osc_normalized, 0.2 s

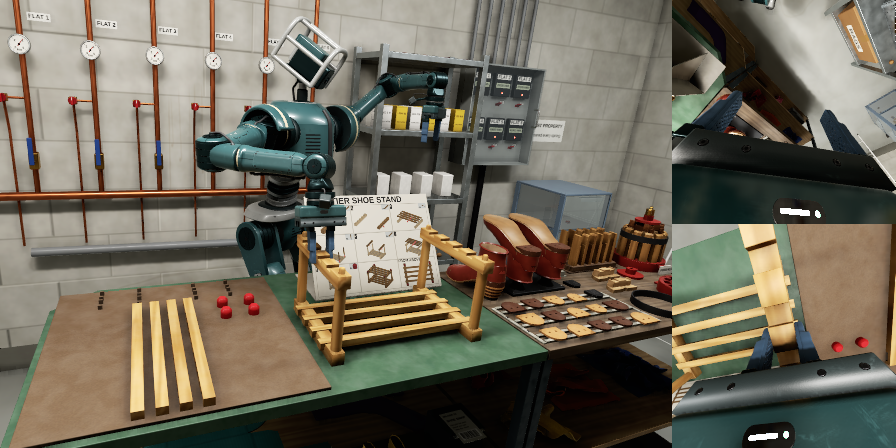R 482 -512 199, 18 -13 -97, -59 -81 0, 30. L 390 335 417, 0 0 -100, 0 100 0, 110. Base. Camera 1024 -1352 578, -50 82 -28, 84 53 7

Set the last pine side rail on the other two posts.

[0.000, 0.000, -0.003, 0.000, 0.000, 0.000, 0.19, 0.000, 0.000, 0.000, 0.000, 0.000, 0.000, -1.00, 0.000, 0.000, 0.000]
